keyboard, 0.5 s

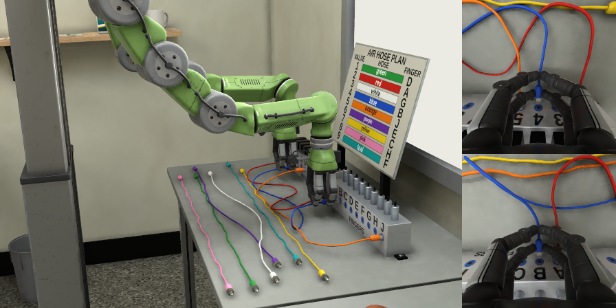R 223 581 1523, 0 100 0, -21 0 98, 0, tips 18 -7 145, 18 6 144, -18 11 146, -18 -11 146. L 153 581 1842, 1 100 -1, -21 1 98, 0, tips 18 7 145, 18 -6 144, -18 -12 146, -18 11 146. Base. Camera 1429, -1 28 96, 100 4 0

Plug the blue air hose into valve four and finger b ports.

R> d3 L> d3 w1
